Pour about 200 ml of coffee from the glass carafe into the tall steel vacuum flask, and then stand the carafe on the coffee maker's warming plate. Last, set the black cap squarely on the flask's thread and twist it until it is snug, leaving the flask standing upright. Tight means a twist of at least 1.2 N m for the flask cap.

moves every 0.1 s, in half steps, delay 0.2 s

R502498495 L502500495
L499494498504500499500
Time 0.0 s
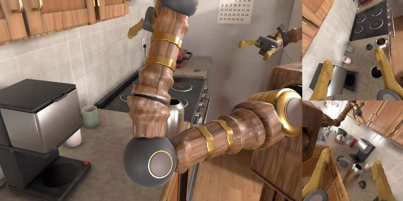C524 R600551477420507441441475577100e712521478 L499529418476550583594534506100e500562326

L495490504508498499494
L486482516518496496500
L475472526528494494494
L467464533538492493500
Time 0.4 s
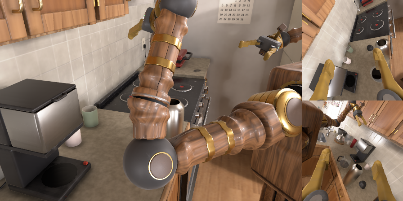C524 R600551477420507441441475577100e712521478 L498528419476546585594533509094e500563326

L462460535542490493495
L458458532544490493500
L455458529547490494494
L451458524547492496500
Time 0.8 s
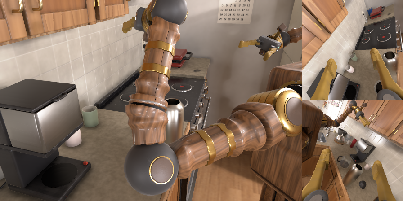C524 R599551477420507441441475577100e712521478 L492522426473527592595525521083e501566325

L450460520548492498493
L448464515546492498500
L446466509547492500493
L444470503547494502500
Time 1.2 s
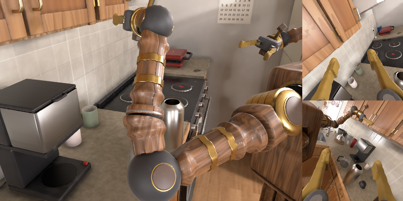C524 R599551477420507441441475577100e712521478 L483515431468502595594516531070e502570324

L442476500548496504491
L442488491547498506500
L443502484546500511489
L451526482544504516500
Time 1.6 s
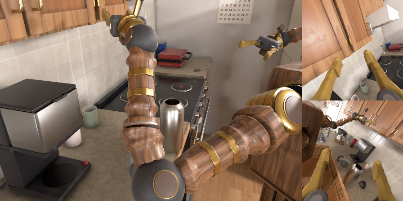C524 R600551477420507441441475577100e712521478 L474511432466479591593509537054e503573322

L460552483537510521491
L474580488528516524500
L488604491518522525497
L504618492509524524500
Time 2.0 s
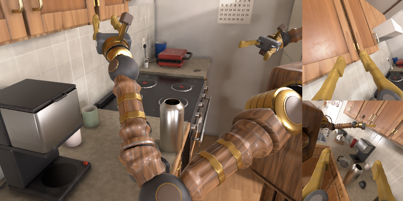C524 R600551477420507441441475577100e712521478 L465517431471454584593508536036e506580320

L514624493502524523500
L523626492494524519500e493502511
L529628492488526515500e489490510
L533628492485526512500
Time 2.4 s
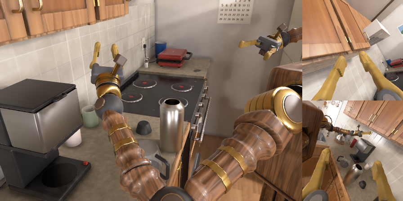C524 R600551477420507441441475577100e712521478 L466540431492448585595522522033e511586317

L537628491482526509500
L539626486479526507500
L544626482479528506500
L547624477478528504500
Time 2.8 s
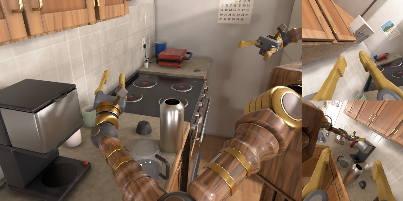C524 R599551477420507441441475577100e712521478 L472563430508457590595530505033e512586314

L548622474477528500500
L549622470474526499500
L552620466474526499500
L554618461473528497500
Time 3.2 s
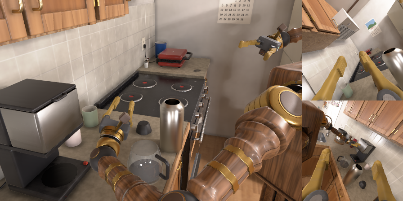C524 R599551477420507441441475577100e712521478 L478583427522468592595530488033e512584313

L556614456473528495500
L558612449472528493500e469482532
L561608446472528493500e470486534
L561606440471526491500
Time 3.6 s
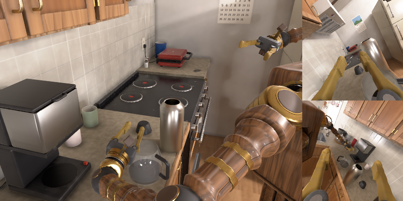C524 R599551477420507441441475577100e712521478 L488607420538484591591524467033e511580313

L563600434471526489500
R503500497 L565596432471526489500
L562590431473526489500
L555574440475522490500e471500538
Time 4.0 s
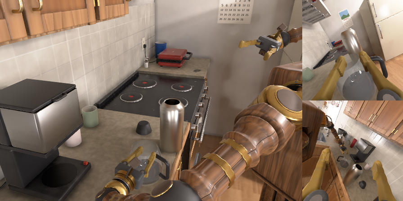C524 R600551477420507441441475577100e712521478 L498626409551497586586512450033e510578315

L542552453480518492500
L529530468
hold
hold
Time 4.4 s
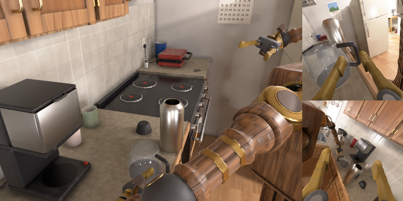C524 R600551477420507441441475577100e712522478 L505638401560504580580501440033e507578318

hold
hold
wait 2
L506490494
hold
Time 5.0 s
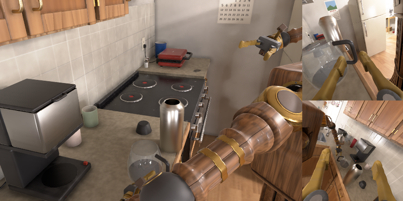C524 R600551477420507441441475577100e712522478 L505638401561505579579500439033e507578318

hold
hold
L513492500
L518492508
L528492520
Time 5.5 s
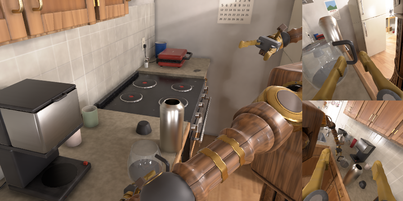C524 R600551477420507441441475577100e712522478 L506638401561505579579500439033e507577318

L534494528498500501500
L537494531
L535494532
L531494527
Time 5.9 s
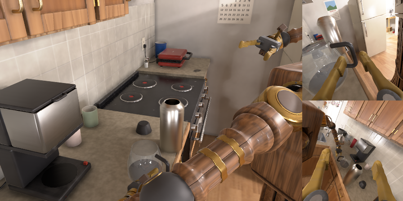C524 R600551477420507441441475577100e712522478 L510638405561505579579500439033e506578319

L527494522
L520494514
L515494507
hold
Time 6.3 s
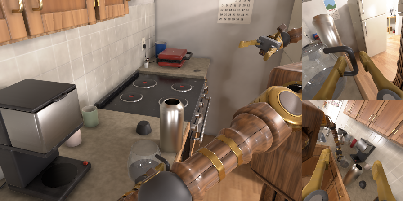C524 R600551477420507441441475577100e712522478 L514638411561505579579500439033e506579320

hold
hold
L505492492500500500467
hold
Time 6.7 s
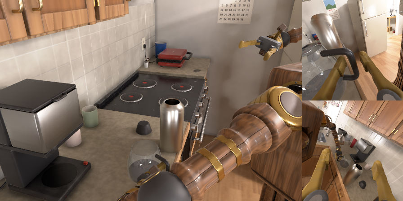C524 R600551477420507441441475577100e712522478 L515639413561505579579500439033e506579320

hold
hold
hold
hold
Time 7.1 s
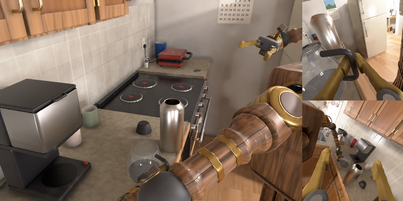C524 R600551477420507441441475577100e712522478 L515639413561505579579500439005e506579320

hold
hold
L503488490
L505484490500502500500e498510507
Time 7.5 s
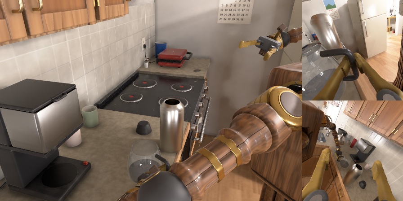C524 R600551477420507441441475577100e712522478 L515639413561505579579500439005e506579320

L507476489497506499500e492502513
L510470488497510497500e489496517
L514460486495518493500e482488526
L518454485493526492500e480490528
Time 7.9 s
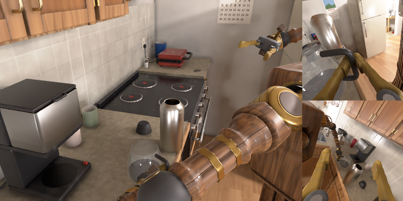C524 R599551477420507441441475577100e712521478 L515637412563506578578497438005e505577321

L524450485490532491500e481496530
L515410512501538502500e462466560
L526414508497538497500e463456562
L551446475479538489500e473468548
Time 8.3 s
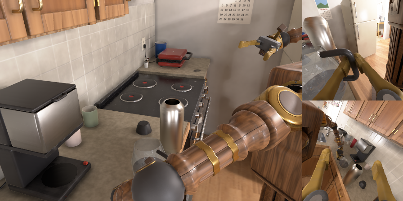C524 R599551477420507441441475577100e712521478 L518632412575506566566488426005e502573325

L570458460469536484500e493492517
L575440466471536485500e504512499
L574416486478534491500
L573406501478530491500
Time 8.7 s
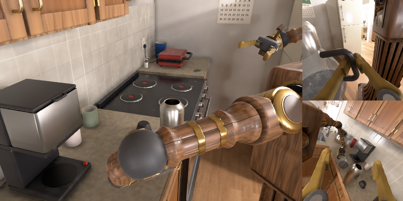C524 R599551477420507441441475577100e712522478 L525623412588506547547473416005e497563334

L574402510478522491500
L572396510478516491500e502520493
L565390510478510493500e502504495
L557386516478504493500e500478506
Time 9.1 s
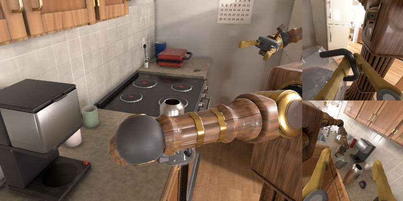C524 R599551478420507441441475577100e712521478 L537609415595507530530456415005e496555337

L540386524476496494500e500458523
L529386532478492491500e501454525
L514388538478490491500e501452532
L500394540478490491500e500456540
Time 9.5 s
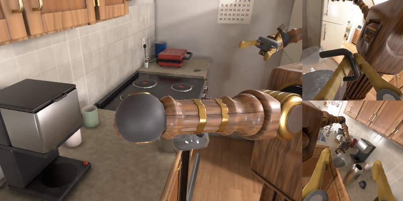C524 R600551477420507441441475577100e712521478 L545591421596508528527440425005e497544338

L486404543476490492500e495476538
L477416549473490491500e492482548
L472430553471490489500e490474567
L473442554468492488500e494456589
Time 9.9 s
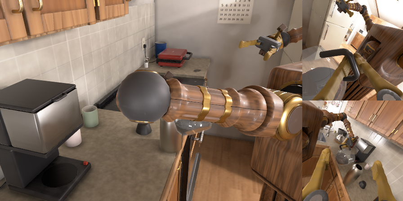C524 R600551477420507441441475577100e712521478 L544574430595508531527427437005e498538340

L477452555468496488500e498446605
L479458554468498488500
L482462551471498489500
L485466546473498491500
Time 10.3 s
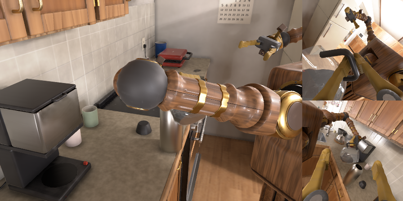C524 R599551477420507441441475577100e712521478 L540566439594507533523416452005e498533347

L488472536478498491500
L490478525481498494500
L493484515488498496500
L496488508491498499500
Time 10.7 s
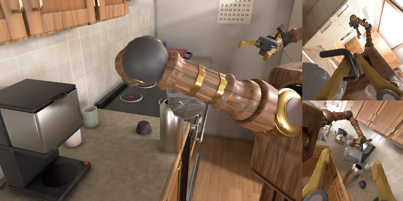C524 R600551477420507441441475577100e712521478 L536560450595506532516407468005e500525360

L498492501496498499500
hold
hold
hold
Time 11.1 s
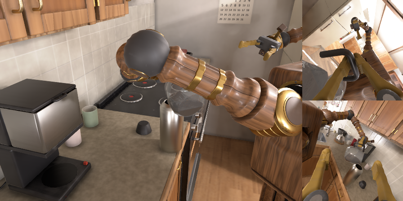C524 R599551477420507441441475577100e712521478 L536559452595506532515405473005e500524362

hold
hold
hold
L501496491
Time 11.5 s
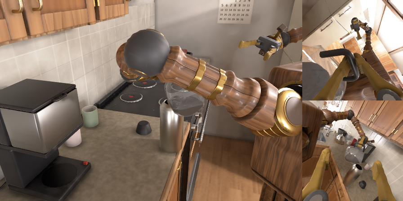C524 R599551477420507441441475577100e712521478 L535559452595506532515405473005e500524362

hold
hold
hold
hold
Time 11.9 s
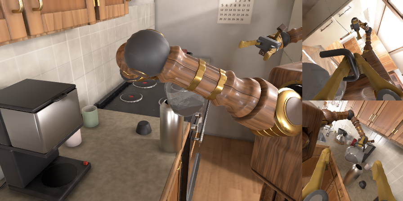C524 R600551477420507441441475577100e712521478 L535559452595506532515405473005e500524361

hold
hold
hold
hold
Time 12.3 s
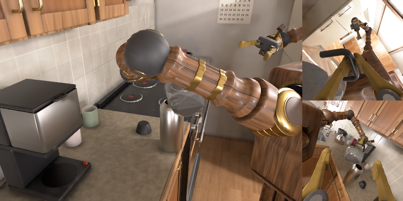C524 R599551477420507441441475577100e712521478 L535559452595506532515405473005e500524361

hold
hold
hold
hold
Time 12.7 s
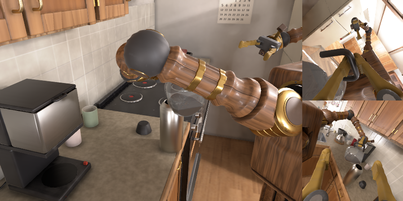C524 R599551477420507441441475577100e712521478 L535559452595506532515405473005e500524361

hold
hold
hold
L502494493
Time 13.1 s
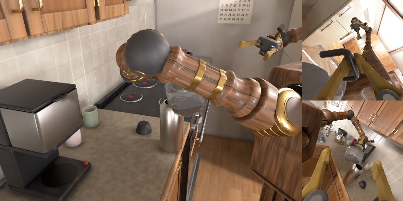C524 R600551477420507441441475577100e712521478 L535559452595506532515405473005e500524361

hold
hold
hold
hold
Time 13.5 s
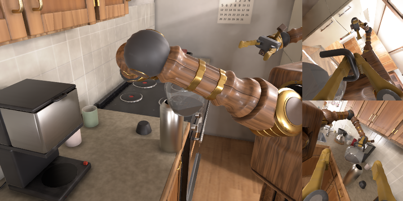C524 R600551477420507441441475577100e712521478 L535559452595506532515405473005e500524361

hold
hold
hold
hold
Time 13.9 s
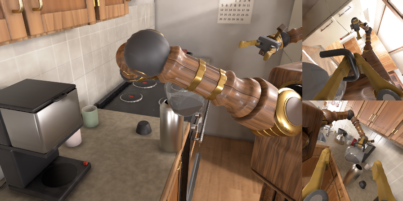C524 R600551477420507441441475577100e712521478 L535559452595506532515405473005e500524361

hold
hold
hold
hold
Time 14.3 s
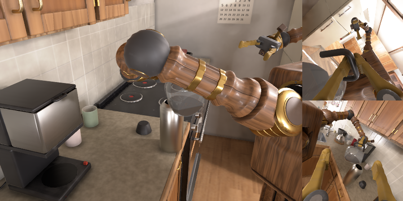C524 R599551477420507441441475577100e712521478 L535559452595506532515405473005e500524361

hold
hold
hold
hold
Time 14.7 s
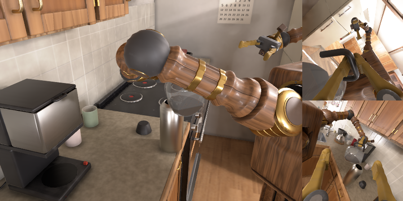C524 R600551477420507441441475577100e712521478 L535559452595506532515405473005e500524361

hold
hold
hold
hold
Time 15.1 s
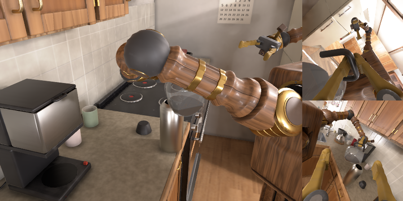C524 R600551477420507441441475577100e712521478 L535559452595506532515405473005e500524361

hold
hold
hold
L494498506490500495500
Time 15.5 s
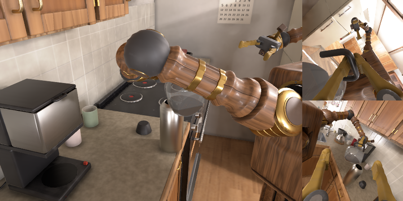C524 R600551477420507441441475577100e712521478 L535559452595506532515405473005e500524361

L487500517480500490500
L484502527474498488500
L489504527475498490500
L493504517483498493500
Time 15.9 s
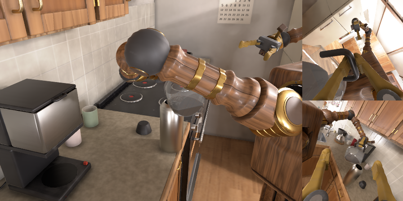C524 R600551477420507441441475577100e712521478 L534560454595505531512403481005e500524366

L498504507
L498500501496498499500
L499498498496500499500
L499496498493500498500
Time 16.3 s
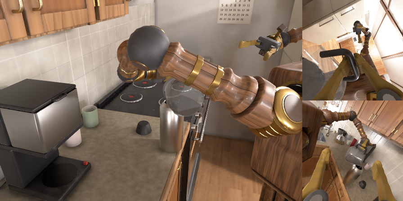C524 R600551477420507441441475577100e712521478 L532561458595504531508401490005e501524370

L499496498
L499496498
L499494498496498499500
L500494500
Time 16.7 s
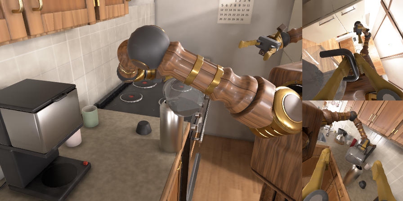C524 R600551477420507441441475577100e712521478 L532561459595504531507401493005e501523372

L500494500495500498500
L502496499495500498500
L502496499
L499496498496498499500
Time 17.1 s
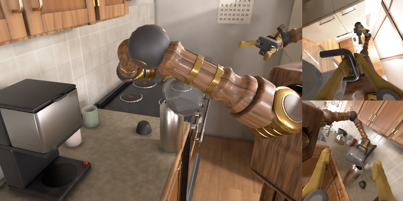C524 R600551477420507441441475577100e712521478 L532561459595504531507400494005e501523373

L499494498496500499500
L499496498496500499500
L500496500496500499500
L500496500495498498500
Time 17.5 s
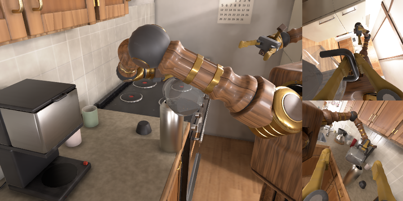C524 R600551477420507441441475577100e712521478 L531561460595504531505400497005e502523374

L500494500
L501494497495500498500
L499494498496500499500
L500496500496500499500
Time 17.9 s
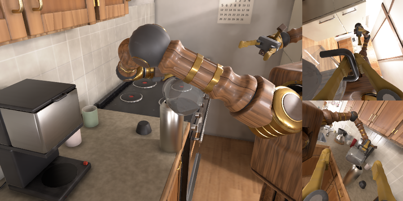C524 R600551477420507441441475577100e712521478 L531561461595504531504400499005e502523375

L500496500496500499500
L500496500495500498500
L500496500495498498500
L500496500495498498500
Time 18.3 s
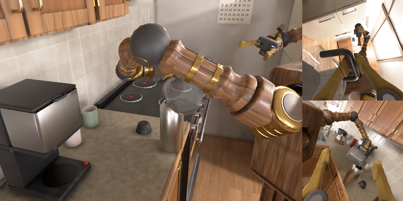C524 R600551477420507441441475577100e712521478 L531561462595504530504400501005e502523376

L500496500496498499500
L500496500494500500500
L500496500493500498500
L500496500
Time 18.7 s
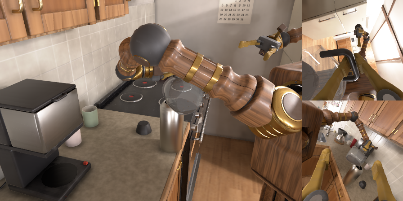C524 R600551477420507441441475577100e712521478 L530561463595504531502400504005e502523377

L500496500495500498500
L500496500
L500496500495500498500
L500496500496498499500
